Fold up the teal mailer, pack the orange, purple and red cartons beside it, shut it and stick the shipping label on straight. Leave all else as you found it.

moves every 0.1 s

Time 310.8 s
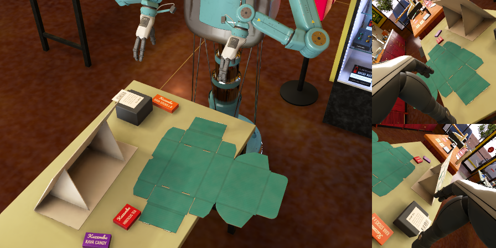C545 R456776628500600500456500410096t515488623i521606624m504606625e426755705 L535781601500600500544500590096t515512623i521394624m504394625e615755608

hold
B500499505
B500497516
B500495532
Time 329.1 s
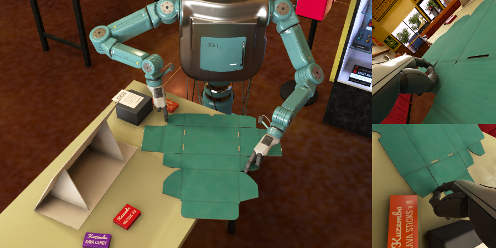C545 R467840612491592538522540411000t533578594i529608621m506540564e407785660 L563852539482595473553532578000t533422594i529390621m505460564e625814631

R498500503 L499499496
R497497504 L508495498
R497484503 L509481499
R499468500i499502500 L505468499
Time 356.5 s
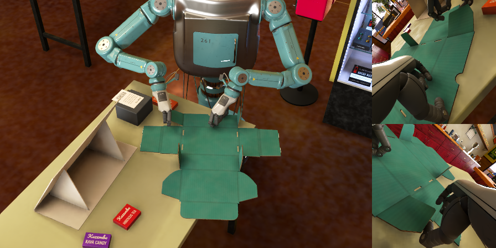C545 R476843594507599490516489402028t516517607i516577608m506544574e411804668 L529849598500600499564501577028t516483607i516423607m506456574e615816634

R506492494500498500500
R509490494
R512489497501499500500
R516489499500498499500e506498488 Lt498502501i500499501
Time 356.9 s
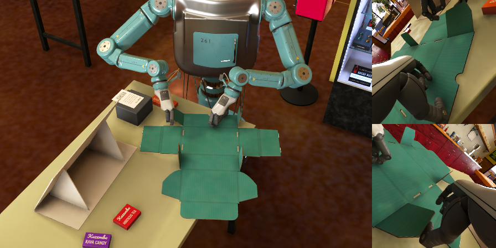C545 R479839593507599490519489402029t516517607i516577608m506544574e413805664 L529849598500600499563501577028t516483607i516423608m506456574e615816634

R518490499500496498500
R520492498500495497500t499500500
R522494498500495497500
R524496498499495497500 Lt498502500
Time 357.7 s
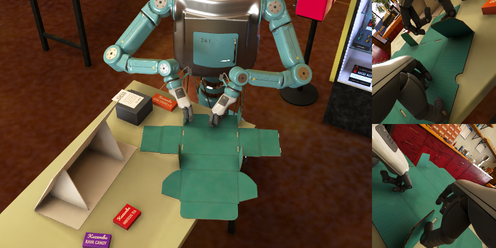C545 R499836592517598490532485406028t515517607i516577608m506544574e421808657 L529848598500600500564501577028t516483607i516423608m506456574e615816634

R522512499499495496500t501500500
R519513499499495496500 Lt498502500
R515514499499495497500t501500500
R511513499499497498500t501500500
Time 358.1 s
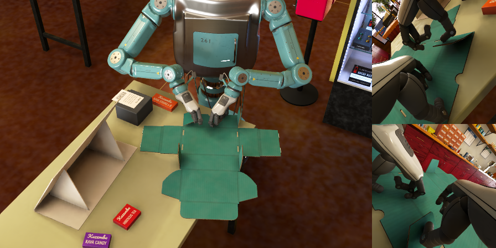C545 R507841592523597491538482409028t516517607i516577608m506544574e425812656 L529848598500600500564501577028t516483607i516423608m506456574e615816634

R509513499499498499500
R507513499 Lt498502500
R505512500 Li500498500
R503507500
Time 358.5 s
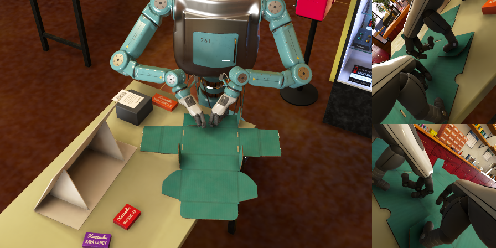C545 R510845592524596490540481410028t516517606i516577608m506544574e427814657 L529849598500600499563501577028t515483607i516423608m506456574e615816634

hold
hold
R496485497500498501500 L506486497500502503500t500502500
R491465495500495502500e488476487 L512466494499504506500i500500501
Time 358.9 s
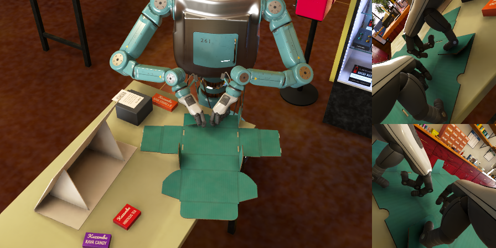C545 R509841591523597491542482411028t516517607i516577608m506544574e427813656 L531845597497600500565502576030t514484607i516422608m506456574e616815634

R481454492499493503500 L520454489498505508500t501500500
R472460491499492504500 L527458485498506508500i500501500
R464469487499492503500 L534466480498506508500t501499500
R458477484499493503500t499500500 L539474477498505507500t501499500
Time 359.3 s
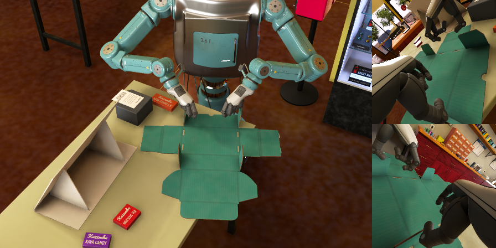C545 R496826586519598492552483417028t517517607i516577608m506544574e418800653 L543828590486599497570512570029t515484607i516422608m506456574e629806635

R454486483500493504500 L543482475499505507500
R453493483500493504500 L545489473499505508500
R453501483499492503500 L546496472499505508500
R453506483499492503500 L546501473498505507500
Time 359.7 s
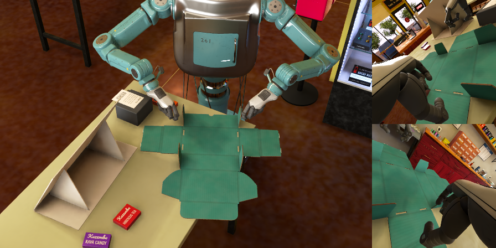C545 R476824579516599493562485423028t516517607i516577608m506544574e411792657 L561824579475597497573521565029t516483607i516423608m506456574e642798642

R454513483499493504500 L545507473498505507500
R456518484500493504500 L544514474498505507500
R459526485500492504500 L542522476498505507500
R464533487499492504500 L537530478498506507500
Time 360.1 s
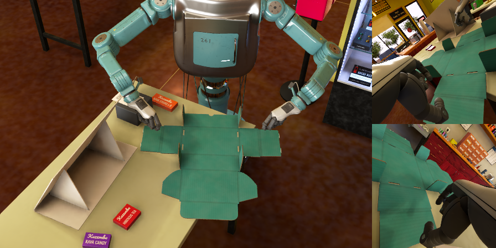C545 R458832573511599494571488430028t516517607i516577608m506544574e410792658 L579831568464593496575531559029t516483607i516423608m506456574e645798646

R474541491499493504500 L528540483498506507500
R482543494499493504500 L519543489498505507500
R491528497 L509529495499503504500
R497510499 L503511499
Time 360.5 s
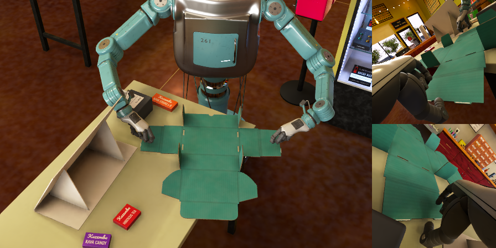C545 R451846570508599494576490436028t516517607i516577608m506544574e414797656 L586844564456590497575538553029t516483607i516423608m506456574e639806645

R500501500500500501500
hold
L500501500
R500503500 L500503499
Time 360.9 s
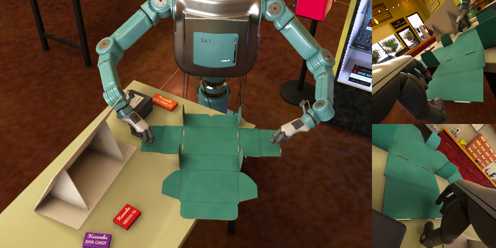C545 R451846570507600494576490436028t516517607i516577608m506544574e414797656 L586844564457590497576538553029t516483607i516423608m506456574e639806645

R500505501500501500500 L501506499
R501507501500502500500 L501507499
R502507500 L499507499
R506505500 L494504500
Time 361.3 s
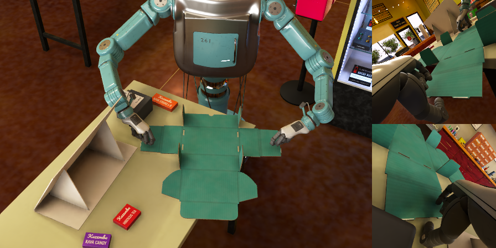C545 R452849571507600494575490435028t516517607i516577608m506544574e414798657 L586847564457590497576538553029t516483607i516423608m506456574e638807645

R510502499 L490502501500501500500
R510501500t501500500 L491500500
R507501500 L494500500
R505501500500500498500
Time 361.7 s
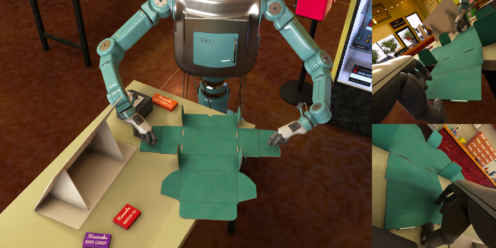C545 R454849571507600494575491435029t514516607i516577608m506544574e414798656 L583847564457590497576538553030t514484607i516423608m506456574e637808644

R504500500500501496500t503501500 L496499500t502499499
R504499499499502493500 L497498500t503498499
R503497499499503490500t504501500 L497497500t504498499
R503495499500504488500t505502499 L496495500
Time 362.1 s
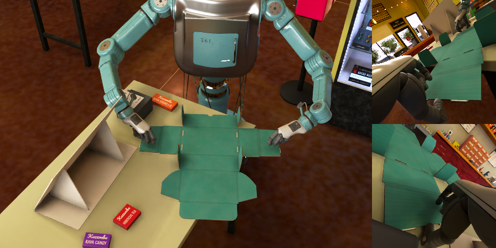C545 R454848570517598493572483432030t514516607i516577608m506544574e414800657 L584847564457590497576538553029t514484607i516423608m506456574e637808644

R503493499500505487500e497502505 L496494500t504498499
R503492499500505488500 L496493500t504498499e504496500
R504492499500505489500t505503499 L495493500
R504492499501505490500t505502499 L494492500t504498499
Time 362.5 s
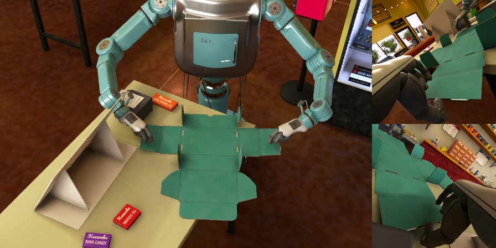C545 R454844570531595491563472428029t514516607i516577608m506544574e413800660 L584844564457590497576537553029t515484607i516423608m506456574e639806644

R504492499501505492500t506502499 L494492501t504498499
R505496500501503495500 Lt505498499
Rt506502499
hold
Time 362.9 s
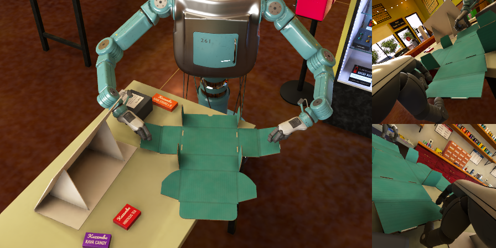C545 R454842570536593491559470425028t516518606i516577608m506544574e413801661 L583842564457590497576538552028t516483606i516423608m506456574e639805644

hold
R508491500500501496500 L493492501
R511482499500501494500t505500499 L490483501
R513478499500500497500 L487478501500499499500
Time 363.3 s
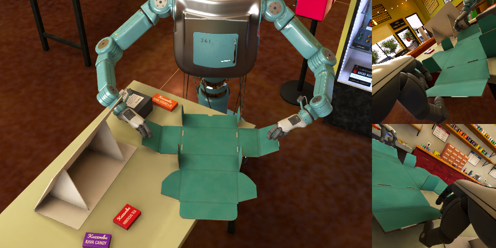C545 R456837570540591491558467425027t518519606i516577608m506544574e412800661 L582837564457590497576537553027t517482606i516423608m506456574e640804644

R514478499500500501500 L486478501500499497500t503500500
R515478500500500504500t503499500 L485477501499500496500t502500500
R518477500500500505500t501498500 L483477502499500495500t500501500
R519475498500501508500t497498501 L482476501499499492500t497501500
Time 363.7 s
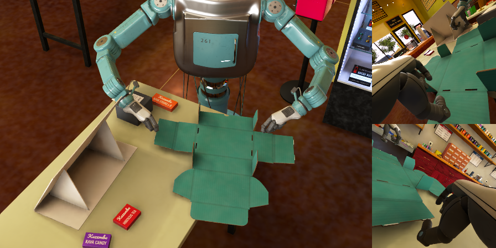C545 R461829569535593491559470425027t521518606i516577608m506544574e411796659 L576829564463593497578534552027t519482606i516423608m506456574e641800642

R523476498500500510500t496499501 L478477501500500490500
R527476498501500512500t496499500 L473477501500500488500
R531477499501500513500t498500500 L469478502499500487500
R535478498 L465478502499500492500
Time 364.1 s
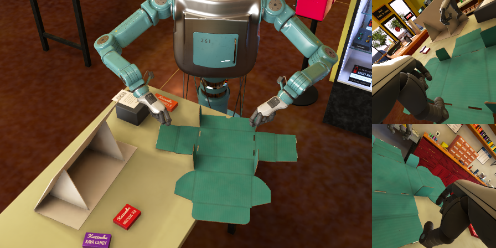C545 R474818569518598492563482425028t516517607i516577608m506544574e413790652 L564818565481598496583519552028t517483606i516423608m506456574e637794634

R539481498500500503500e515491479 L461480502500500497500e481491480
R542486498e517494479 L458485502
R538490498e517497482 L462490503
R510497500 L490497501
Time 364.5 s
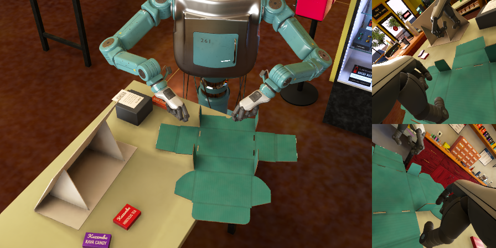C545 R489813568516598492564484425028t516517607i516577608m506544574e420787643 L548813566482598496583518552028t517483606i516423608m506456574e628792626

R479501501 L522501499
R460505502 L540505498
R457505503 L543505498
R463498502 L537498498
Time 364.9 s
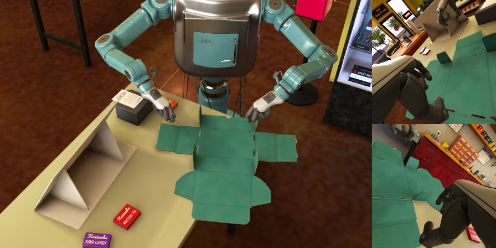C545 R473814569516598492564483425028t516517607i516577608m506544574e415787649 L564814565481598496583518553028t517483606i516423608m506456574e635792631

R472489501 L528489498
R485490501 L515491499
R495496500 L505496499
hold
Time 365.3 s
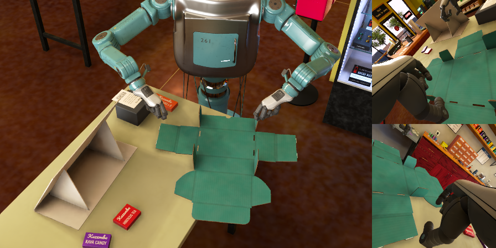C545 R468811569517598492564483425028t516517607i516577608m506544574e412786652 L570811565481598496583518553028t517483606i516423608m506456574e639790633

R500500500
R500502501 L496502501
R499513501500500501500 L481510502500497498500
R499526502500500502500 L464520503501494496500
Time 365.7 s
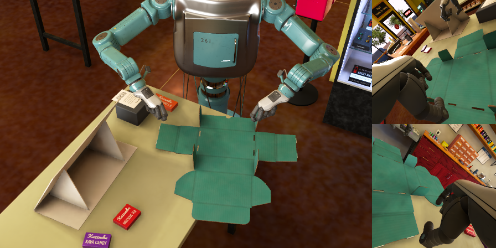C545 R468815569516598492564484425028t516517607i516577608m506544574e412786652 L565814565484599496582516555028t517483606i516423608m506456574e637790632

R498533503500499503500 L455525504502492495500
R499533503500499503500 L454526504502492495500
R500532503500499503500e500507504 L456528504502492495500
R499532503500500503500 L457530504501492496500
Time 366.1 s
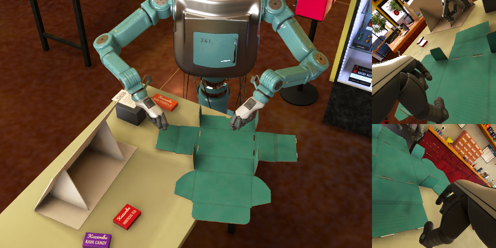C545 R467829571511599492566487426028t516517607i516577608m506544574e412791654 L546826567491600498576508565028t517483606i516423608m506456574e626795626

R498532502500500503500 L459532504501493496500
R500533502500499503500 L462535503502493495500
R501533501500499503500 L468540502502492495500
R500531501 L476541502501493496500e474514499
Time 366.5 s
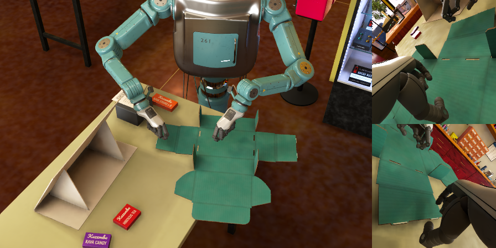C545 R467841571508599493566489426028t516517607i516577608m506544574e413795655 L532839568498600500570502572028t517483606i516423608m506456574e612802623

R501522500500500501500 L487530502500496497500
R501512500500500501500 L496517501
R501508500 L500511500
R501507500 L500510500
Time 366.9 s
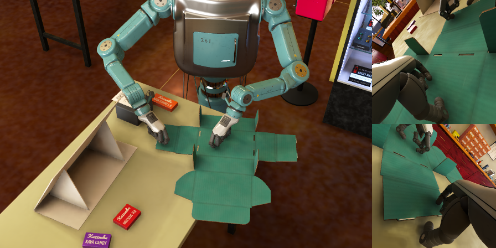C545 R467848571506600493567490426028t516517607i516577608m506544574e415798655 L529849568500600499567500574028t517483606i516423607m506456574e608805623

R501505500 L500506500
L501506501501500500500t499501500
hold
hold
R504501500500497500500
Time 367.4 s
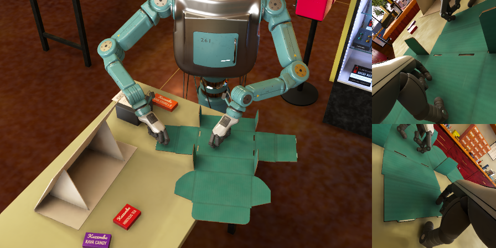C545 R467849571506600493567490426028t516517607i516577608m506544574e415798655 L529849568500600499567501574028t516482606i516423607m506456574e608805624

R508501500500495500500 Lt500501501i500500501
R509502499500496500500
R506501499500498499500 Lt500502501
R503499500500498494500
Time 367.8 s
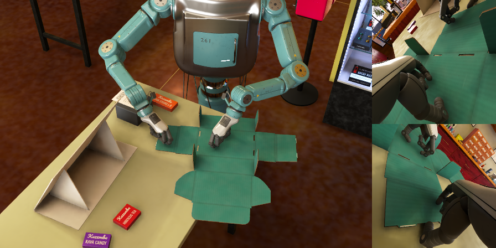C545 R470849571507600493570490430028t516517607i516577608m506544574e416799654 L529849568500600499567501574028t516483607i516423607m506456574e607805624

R502497500499498489500
R501494500498497486500 L501506501
R501492500497496485500
R501491500497495485500 Lt500501500
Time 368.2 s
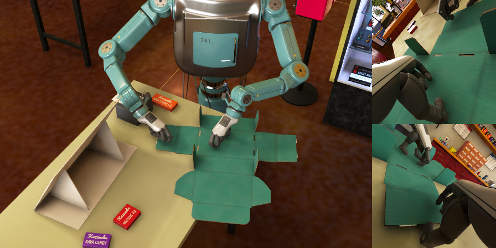C545 R471846572525596491571476433029t515517607i516577608m506544574e416801657 L529849568500600500567500574028t516483607i516424607m506456574e607805623

R501491500497495486500 Li500499501
R501490500497495486500t501500499
R502489500496495486500
R503485500497497486500 Li500498501
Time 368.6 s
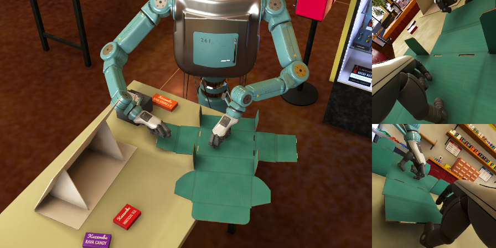C545 R472842572544589489569459440029t516517607i516577608m506544574e418805658 L529849568500600500567501574028t516483607i516424607m506456574e607805623

R504482499498499488500
R507480498500501493500t501500500
R509481498501501499500e494491498 Lt501501500
R507488499
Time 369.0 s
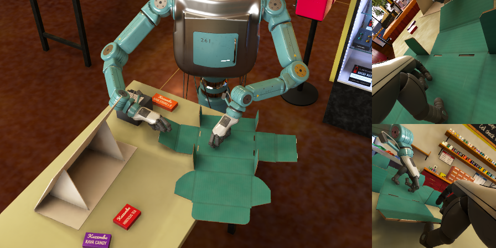C545 R474835572554584488564451441029t516517607i516577608m506544574e417805658 L529849568500600499567501574028t515483607i516424607m506456574e608806623

R503495499
hold
Li499498501
R502499499500501500500
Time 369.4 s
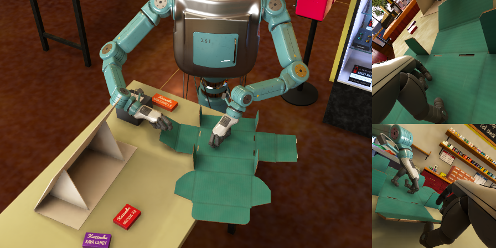C545 R475832572553584489564452441029t516517607i516577608m506544574e416804658 L529849568500600499567501574028t516483607i516424607m506456574e608806623

R506492498501503500500
R511484497503505500500t501501500 Li499497501
R516479496503506501500t501501499
R519478496503506501500 Lt502501501
